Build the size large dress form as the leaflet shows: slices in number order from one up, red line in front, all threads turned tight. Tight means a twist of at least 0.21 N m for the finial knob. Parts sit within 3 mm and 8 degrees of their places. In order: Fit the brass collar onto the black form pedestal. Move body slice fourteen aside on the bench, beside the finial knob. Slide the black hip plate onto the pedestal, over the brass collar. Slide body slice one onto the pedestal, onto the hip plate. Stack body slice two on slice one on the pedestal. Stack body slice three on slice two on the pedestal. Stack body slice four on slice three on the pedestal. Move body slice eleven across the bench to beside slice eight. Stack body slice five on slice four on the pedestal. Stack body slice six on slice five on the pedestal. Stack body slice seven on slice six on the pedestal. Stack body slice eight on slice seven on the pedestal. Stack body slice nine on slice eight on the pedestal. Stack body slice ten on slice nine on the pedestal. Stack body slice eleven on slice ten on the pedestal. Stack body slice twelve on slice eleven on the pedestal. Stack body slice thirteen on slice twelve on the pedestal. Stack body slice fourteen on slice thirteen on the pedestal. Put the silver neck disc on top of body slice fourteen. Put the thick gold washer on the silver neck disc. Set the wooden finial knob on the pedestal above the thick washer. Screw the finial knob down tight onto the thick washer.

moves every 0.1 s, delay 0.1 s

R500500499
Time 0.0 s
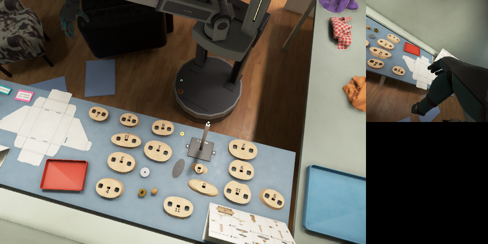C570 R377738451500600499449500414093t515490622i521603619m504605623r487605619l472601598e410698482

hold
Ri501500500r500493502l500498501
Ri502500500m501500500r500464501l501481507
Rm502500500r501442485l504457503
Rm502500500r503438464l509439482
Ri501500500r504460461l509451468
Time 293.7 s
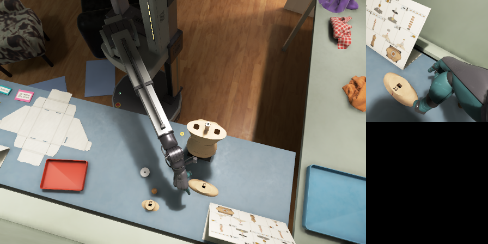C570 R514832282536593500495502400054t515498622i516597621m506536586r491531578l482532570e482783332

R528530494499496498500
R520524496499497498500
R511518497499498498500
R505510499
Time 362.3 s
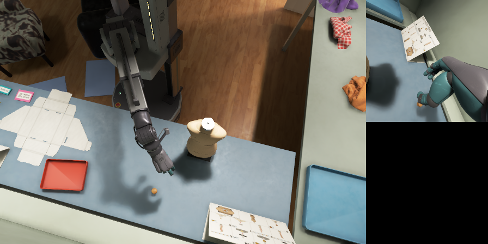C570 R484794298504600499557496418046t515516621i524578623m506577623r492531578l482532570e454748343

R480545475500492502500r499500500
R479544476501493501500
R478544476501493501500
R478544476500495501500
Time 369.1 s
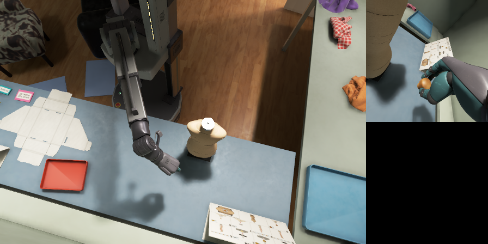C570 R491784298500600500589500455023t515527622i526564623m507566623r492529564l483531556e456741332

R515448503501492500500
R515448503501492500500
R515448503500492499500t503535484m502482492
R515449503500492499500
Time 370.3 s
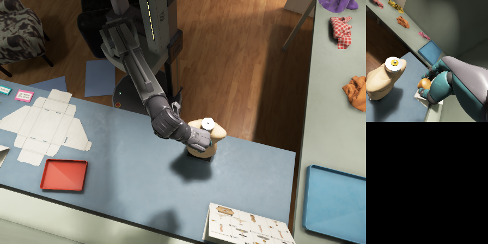C570 R519727312499600500599501488023t515527622i524563623m505565623r492529564l483531556e479688331

R519518529500496499500t503530487
R511515522500497499500
R506508515t503529488i497486496m500486494
R502501507501499500500t503527490i497487497m500487495
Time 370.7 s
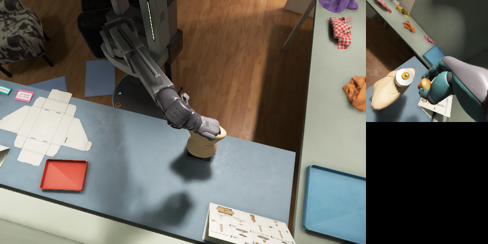C570 R527734324500600500600500494023t515527622i525563623m505566623r492529564l483531556e486694341

hold
hold
Rt503527489
hold
hold
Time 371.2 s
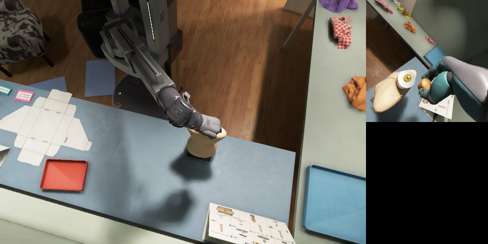C570 R528734325500600501600500495023t515526622i524563623m505566623r492529564l483531556e487694342

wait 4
R497499499
hold
hold
hold
R500498508
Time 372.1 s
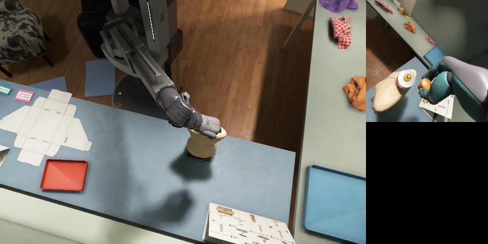C570 R527734325500600501600500494023t515527622i524563623m505566623r492529564l483531556e487694342

R501496516501500500500
R502497523502500500500
R503499525502500500500
R502502518
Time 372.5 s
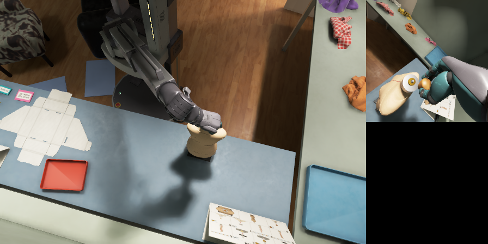C570 R528733331500600502600500494023t515527622i524563623m505566623r492529564l483531556e488693347

R500504508
R499506502
R499506500
Rt503528489i497486496m501487495
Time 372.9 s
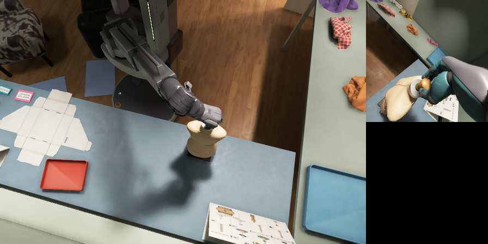C570 R529735336500600503600501494023t515527622i524563623m505566623r492529564l483531556e488695352

R499504499t504532487i496484496m501485494
Rt504535484i496482494m500483493
Rt504533486i496482495m499484494
Rt504534484m499484493
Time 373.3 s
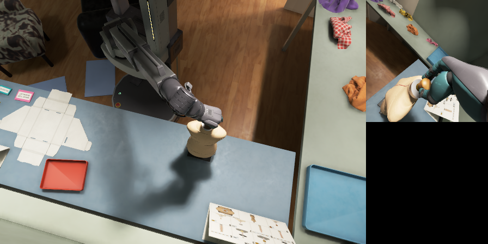C570 R530735336500600503600500494023t515527622i524563623m507566623r492529564l483531556e488696351

Rt505537482i497480494m499482492
hold
R497501498499504500500
R496501497498508500500
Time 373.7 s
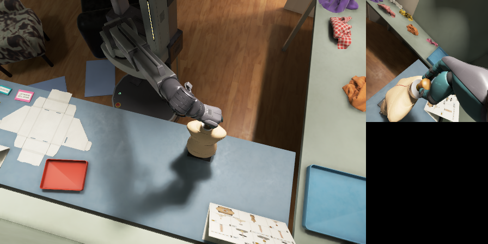C570 R530735336500600503600500495023t514527622i523563623m506566623r492529564l483531556e488696351

R496501497498512500500
R496501497498518500500
R496501497499532500500
R496501498500546500500
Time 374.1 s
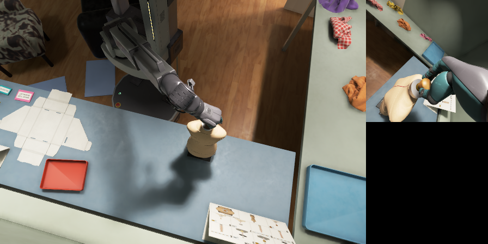C570 R530735336500600501597500477023t515527622i523563623m506566623r492529564l483531556e488696357

R496501498500553500500
R495501499499555501500
R495501499499555501500
R496501499499555500500
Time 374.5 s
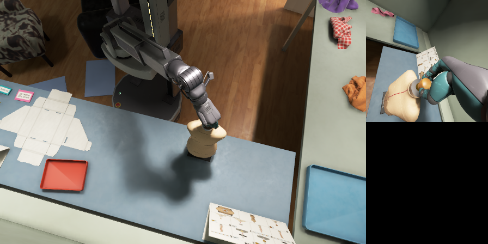C570 R530736336500600501557501418023t515527622i524564623m506566623r492529564l483531556e495697372

R496500500499555501500
R496500500500555501500
R496500501500555501500
R496500501500553501500
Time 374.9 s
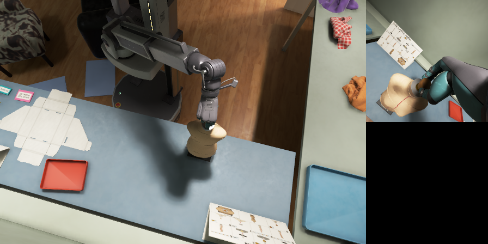C570 R530736336501600501482501402023t516527622i524564623m506566623r492529564l483531556e512696378

R497500501500540501500
R497500501500524501500
R497498502501511501500
R497495502t502536483m500482492
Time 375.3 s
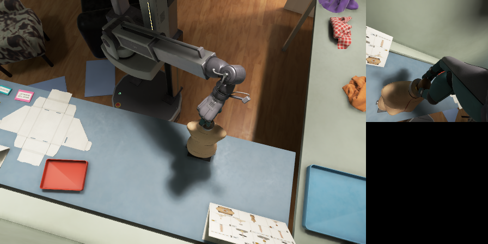C570 R530736335501600499431500428023t516527622i524564623m506566623r492529564l483531556e527696373

R497495502500501500500
hold
hold
R497497502t501527489i498485496m499487494
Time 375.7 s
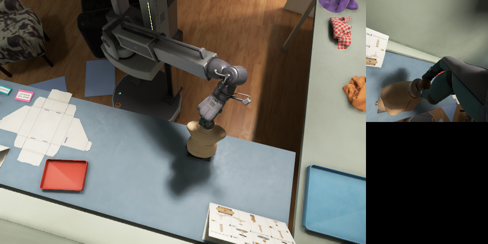C570 R530736335500600499428500430023t516527622i524564623m507566623r492529564l483531556e528695373

R497499502501499500500t500510497i499495499m500495498r500500499
R497500501501493500500t500499500i499500500m500501500r500500499l499500500
R497501500500484500500i499500500r499500500l500500499
R497501500500468500500t499499500i499500500r499500500l501500500
R497501499501453500500t499499500m500501500r501500500l501500500
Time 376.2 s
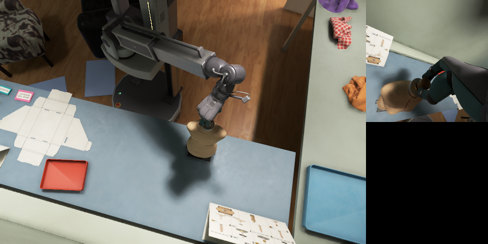C570 R529736336500600500436500423027t517525622i524566623m507568623r492529564l482531556e525696374

R498500499500446500500t499498500i500502500m500503500r500500501l500500501
R499499500500443500500t499495500i500509500m500507500r500500503l500500506
R498499500500443499500i500511499l500499507
R498499499500445499500t499498500i500506499m499503500r500502508l500499508
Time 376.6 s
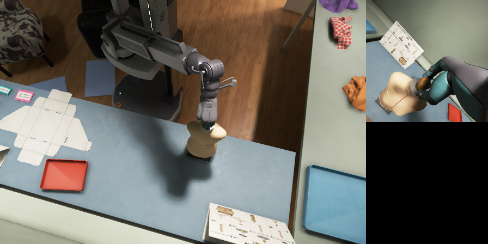C570 R529736336499600501507501400033t516523622i524570624m507571623r492528566l483531557e507697378

R498499499500445499500t499501500i500499499m499500500r500502507l500500505
R498499499500444499500t499504500i500493500m499498500r500503508l500502509
R498499499501443498500t500507500i500496500m500495500
R498498499501447498500i500495500m500495500
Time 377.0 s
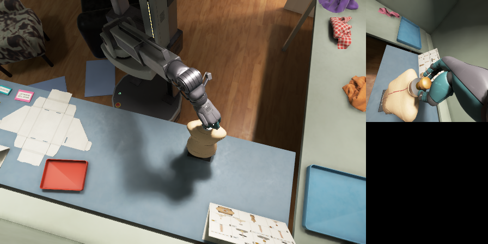C570 R529736336498600500578501437037t515522622i524574623m506573623r492531575l482531566e491697368

R498498499501460499500t500505499m500497500r500500501
R498499499501477499500t501515495i499491498m500493497r500499497l501500498
R498499499501495499500t502520493i499490498m500491497r500499496l501499496
R498499499500512499500m500492497r500499496
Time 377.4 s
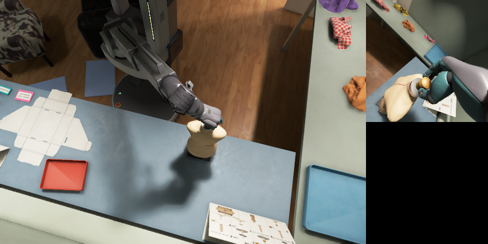C570 R529736336499600500600501490027t516527622i524568623m506568623r492532578l482532570e488697354

R498499499500532500500t501521492i499489498m499490497r500499496l501499496
R498499499500547500500i498489498r500499496l502500496
R498499499499554500500t501519493i498490498m499491497r500499496
R498499499499555500500t501517494i498491498m500493497r500499496l501500496
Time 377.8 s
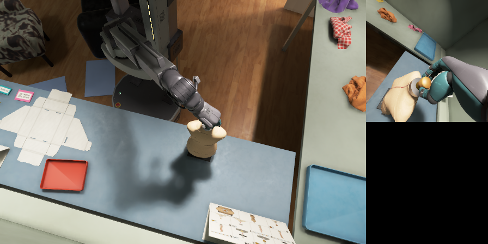C570 R529736336500600501587501451024t516528621i524567623m506567622r492530573l483531564e489697363

R498499499499556500500t501513496i499493499m500495498r500499496l500499496
R498498499499555500500t500510497i499495499m500496499r500499496
R498498499499556500500t500509497m500497499r500499496l500500497
R498498499499555500500t500508498i499496499m500498499r500499496
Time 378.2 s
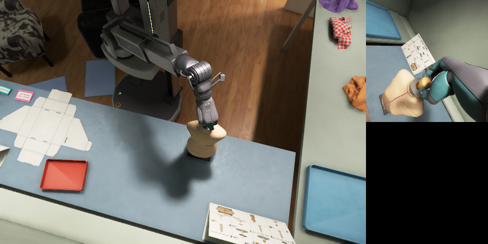C570 R529736336501600501523501403025t516527622i524568623m506567622r492529569l483530559e502697377

R498498499500555501500t500507498i499497499r500500496
R498499499500554501500t501506499i500498500m500499500r500500498
R499499499500541501500t501502499i500499500m500500501r500500501l500500501
R499498500500523501500t501501499i500501500m500501500
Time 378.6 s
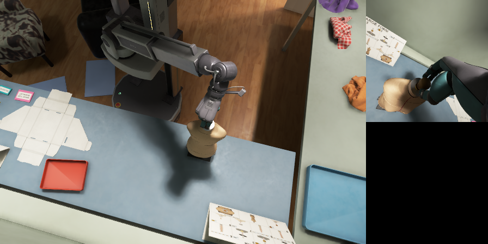C570 R529736336501600500445500416026t513526622i524567623m506567622r492529565l483531557e522697376

R498499499501504501500t501500500m500501500
R498500499501488501500t501500500i500501500m500501500
R498500499501468500500t501499500i500502500m500502500
R498500500501453500500t501498500i500504500m500504500
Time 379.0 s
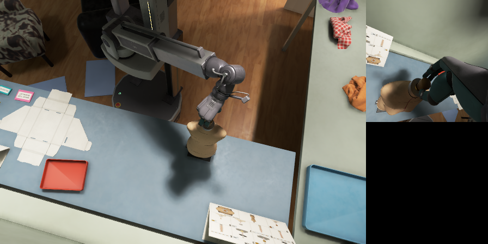C570 R529736336500600499436500423029t514524622i524568623m506568622r492528567l483531558e525696374

R497499500500446500500t501497500m500503500
R498499500500444500500r500500501l500500501
R498500499500444499500t500499500m500501500r500500503l500501504
R498499499500444499500i500501500m500501500l500500505
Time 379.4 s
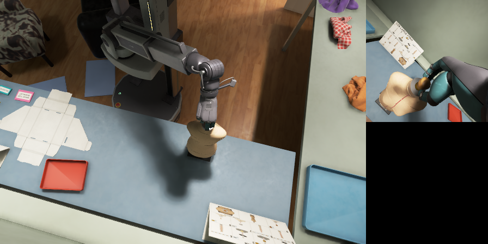C570 R529736336499600501506501400035t515522622i524572623m506571622r492528567l483531558e507697378

R498499500500444499500r499502506l499501509
R499499500501444499500t500502500m501499500r499503508l499501510
R499499499501444499500t500505500i500497500m501496500
R498499499501446499500t500505500l500501504
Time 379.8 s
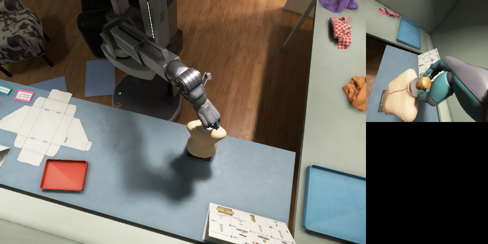C570 R529736336499600500577501437036t515522622i524573623m506572622r492530574l482531567e491697368

R498498499501460499500t500504500i500497500
R499499499501476499500t500499500m500501500
R498499500501495499500t501513496i499496499m499495498r500499498l501500499
R498500500501512499500t503526490i499489498m499488496r500499496l501499497
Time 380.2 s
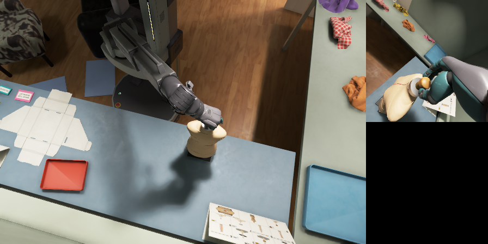C570 R529736335499600500600501490029t515525622i524570623m507569622r491531578l482532570e488697353

R498500500500532499500t504535484i498483496m499483493l502499496
R499499500500547500500t505532485r500499496l502499496
R499499500500554500500t505531486m499484494r500499496l502500496
R499499500499556499500t505528488i498485496m499486495r500499496l501500496
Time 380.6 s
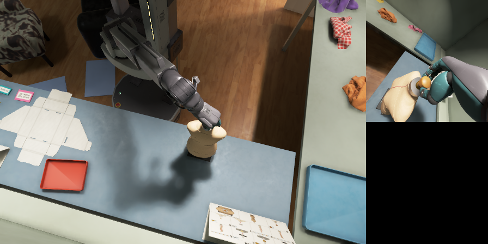C570 R529736336500600501588501452024t514529621i524568623m506567622r492530575l483531566e489697363

R499499500499555500500t504523491i498489497m500489496r500499496l501499496
R499499499499556500500t504518494i499492498m501493498r500499496l501499496
R499498499499557500500t503512496i499495499m501496499r500499496l501500497
R499498499499556500500t502510498i499497500m500497500r500499496
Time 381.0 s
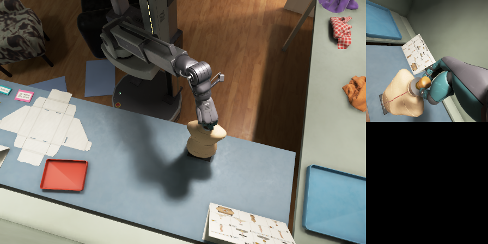C570 R529736336500600501524501403024t514528621i524568622m506566622r492529570l484530561e502698377

R499499499499556500500t502508498i499498500m500498499r500499496l500501498
R499499499500553501500t502508498m500498499r500500496
R499499499500541501500t503506499i500499500m500499500
R499498498500525501500l500500502
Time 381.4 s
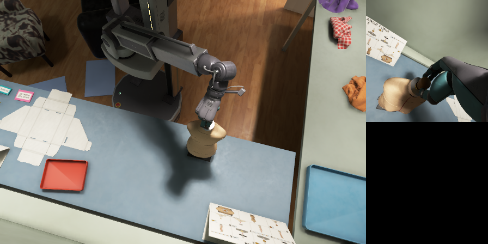C570 R529736336501600500446501416026t514527622i523568623m506566622r492528567l483531558e522697376

R498499499500512501500t504508498i500498499m500498499r500501498
Rt503507498m500498499
Rt503506499i499499500m500499500r500501499
Rt503508498i499498500m500498499r499501500l501500502
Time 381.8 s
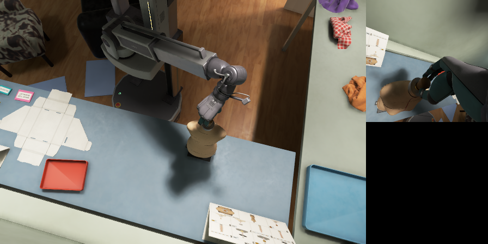C570 R529736336500600499428500430026t514527622i524568622m506567622r492529566l483531558e527696373

Rt502509498i499497500m500497499
R498499498500494500500t501503499i500499499m500499499r500500499l500500501
R498499498500484500500t500499500i501500500m500501500l500500499
R498500498501467500500i501501500
R498500499501453500500i500502500m500502500
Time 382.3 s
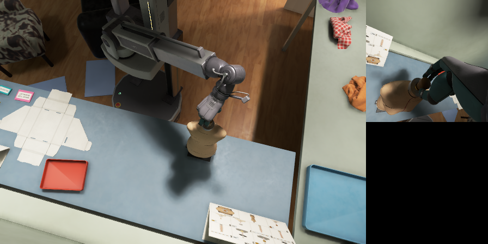C570 R529736336500600499436499423028t515525622i523568622m506567622r492529566l482531559e525696374

R498499500500445500500t499500500i500502500
R498499500500444499500t499499500i500503500m500503500
R498500500500445499500i500501500
R498499499500444499500
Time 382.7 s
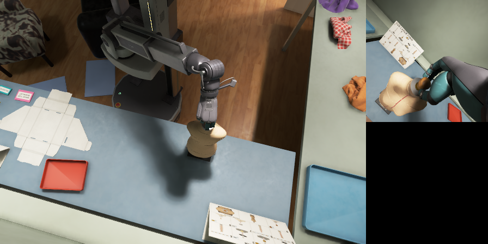C570 R529736336499600501506501400031t514524622i524570623m506569622r492529566l482531558e507697378

R498499499500443499500t500498499m500502500r500500504l500500504
R498499499500444499500t501503500i500501501m500500501r499502512l500502513
R499499500501444499500t501504500i500498501m500497501
R499498500501446499500i500497500
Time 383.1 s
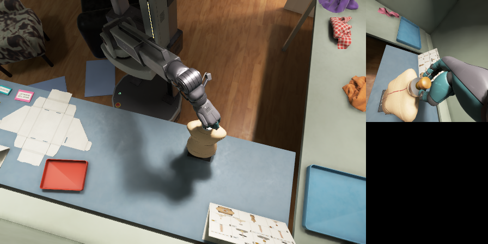C570 R529737336499600500577501437034t514523622i524571623m506571622r492529570l482531562e491698368

R498498499501459499500t501506499i500496499m500497499l500501503
R498499499501476499500t500502500i500498500m500499500
R498500500501495499500
R499500500501512499500t500505499i500497500m500498500
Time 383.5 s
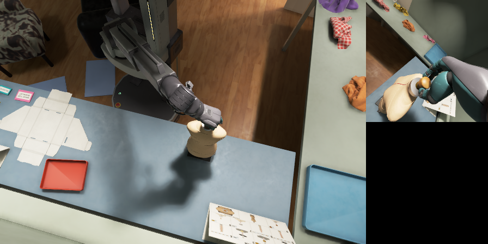C570 R529736335499600499600501490027t516526622i524569623m506568623r491531578l482532570e488697354

R499500500501532500500t500511497i499495499m500494498r500499496l501500497
R498499500500547500500t501511497l502499496
R498499500499554499500t502508498i499497499m500497499r500499496
R498499500499556499500t503505498i500498499m500498499r500499496l501499496
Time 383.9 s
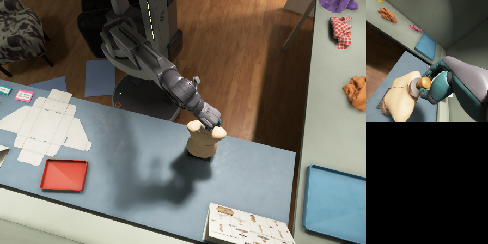C570 R529736336499600501588501452026t514527622i524568623m506567623r491531576l482532568e489697363

R498498500499556500500t503504499i500499500m500499500r500499496
R499498499499556500500t502503500r500499496
R499498499499556500500t502507498i499496499m500497499r500499496
R499498500499556500500t502511497i499494499m500495498r500499496l501500498
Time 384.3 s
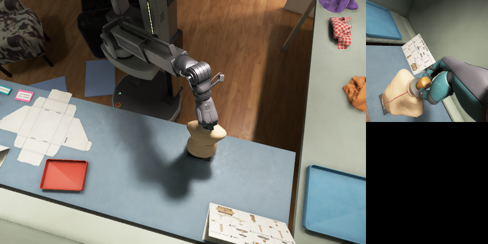C570 R529737336501600501524501403027t515526622i524569623m506567623r492530572l483531564e502698377

R499499500499556501500t503508498i499497499m500498499r500499496l501500497
R499499499500554501500t502505499i500498500m500499500l501500498
R499498499500541501500t501502500i500499500m500500501r500500501l500500501
R499498499500523501500t500499500i500501500m500501500
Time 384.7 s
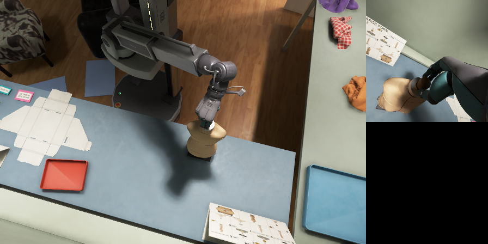C570 R529737336501600500445501416026t514526622i524568623m506566622r492529569l483531560e522697376

R499499499500505501500r500501502l500500502
R498500499500488501500t500499500i500502500m500501500
R498500499501468500500i500502500m500502500l500500501
R498499499501453500500t500497500i500504500m500504500
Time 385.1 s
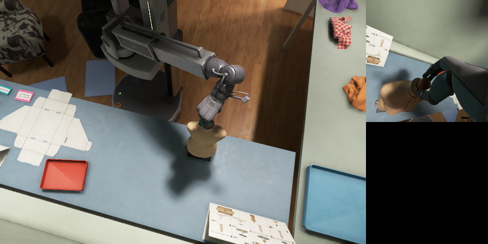C570 R529736336500600499436499423029t514524622i524569623m506568623r492529571l483530562e525697374

R498499500500446500500t500497500i500503500
R498499500500444500500t500497499i500501500
R498499499500444499500t501499500m500502500r500500503l500501502
R498499499500445499500t501500500i500501500r500501503l500502504
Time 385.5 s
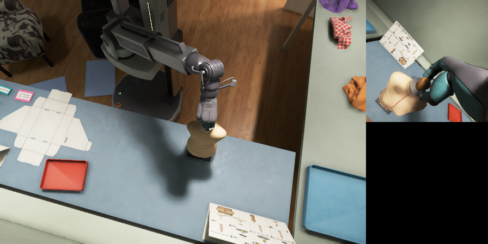C570 R529737336499600501507501400036t514521622i524572623m506572623r492530571l482530563e507697378

R498499500500444499500t501501500i500501500l500501504
R499499499501444499500t501503500i500499500m500498500r499502505l500501506
R499499499501445499500t500506500i500496500m500495500
R498499499501447499500l500501504
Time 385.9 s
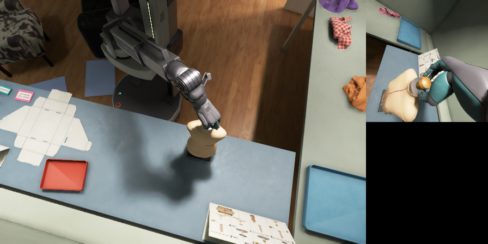C570 R529737336498600500578501437036t515522622i524573623m506573623r492531575l482532567e491698368

R498498499501459498500t500501500i500501500m500499500
R499499499501476498500t501509498i499496500m500496499r500499498l501500500
R498500500501495499500t502519494i499491499m500492497r500499496l501499496
R498500500501512500500t503528489i498486497m499487495
